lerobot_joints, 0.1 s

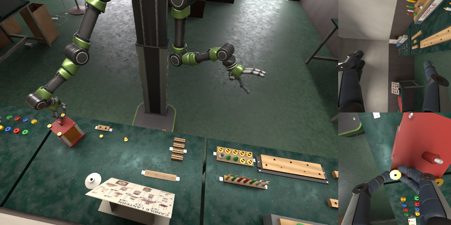R joints 31 38 36 -16 -110 -24, 511 -509 185, 1 -1 -100, 99 -12 1, 16, tips 0 -17 145, 12 15 146, -12 17 146. L joints 60 -5 132 0 -85 0, 340 664 512, 49 86 -14, -8 -12 -99, 126, tips 0 75 145, 12 -74 147, -12 -74 147. Torso joints 832. Base. Camera 1081 280 1176, -58 -6 -81, -14 99 3
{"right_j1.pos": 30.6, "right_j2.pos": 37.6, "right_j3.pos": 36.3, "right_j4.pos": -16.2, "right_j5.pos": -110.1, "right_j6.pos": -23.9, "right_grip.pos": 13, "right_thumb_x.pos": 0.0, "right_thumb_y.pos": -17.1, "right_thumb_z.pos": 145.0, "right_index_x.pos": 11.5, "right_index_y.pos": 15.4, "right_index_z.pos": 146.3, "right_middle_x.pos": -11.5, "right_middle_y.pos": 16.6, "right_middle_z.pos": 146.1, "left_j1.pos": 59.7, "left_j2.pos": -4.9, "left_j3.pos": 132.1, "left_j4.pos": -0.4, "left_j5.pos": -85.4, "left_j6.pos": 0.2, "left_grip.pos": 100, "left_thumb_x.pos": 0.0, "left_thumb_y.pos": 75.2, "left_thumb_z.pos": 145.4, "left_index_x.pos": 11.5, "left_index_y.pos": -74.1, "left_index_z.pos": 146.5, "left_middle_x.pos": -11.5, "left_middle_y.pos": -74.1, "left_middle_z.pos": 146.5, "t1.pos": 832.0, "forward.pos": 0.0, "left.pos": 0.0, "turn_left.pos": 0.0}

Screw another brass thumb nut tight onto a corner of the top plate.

{"right_j1.pos": 34.5, "right_j2.pos": 40.5, "right_j3.pos": 31.3, "right_j4.pos": 3.4, "right_j5.pos": -111.4, "right_j6.pos": 5.2, "right_grip.pos": 1, "right_thumb_x.pos": 0.0, "right_thumb_y.pos": -8.6, "right_thumb_z.pos": 142.1, "right_index_x.pos": 11.5, "right_index_y.pos": 9.8, "right_index_z.pos": 144.4, "right_middle_x.pos": -11.5, "right_middle_y.pos": 11.5, "right_middle_z.pos": 144.4, "left_j1.pos": 59.7, "left_j2.pos": -4.9, "left_j3.pos": 132.2, "left_j4.pos": -0.4, "left_j5.pos": -85.4, "left_j6.pos": 0.2, "left_grip.pos": 100, "left_thumb_x.pos": 0.0, "left_thumb_y.pos": 75.2, "left_thumb_z.pos": 145.4, "left_index_x.pos": 11.5, "left_index_y.pos": -74.1, "left_index_z.pos": 146.5, "left_middle_x.pos": -11.5, "left_middle_y.pos": -74.1, "left_middle_z.pos": 146.5, "t1.pos": 832.1, "forward.pos": 0.1, "left.pos": 0.0, "turn_left.pos": 0.0}
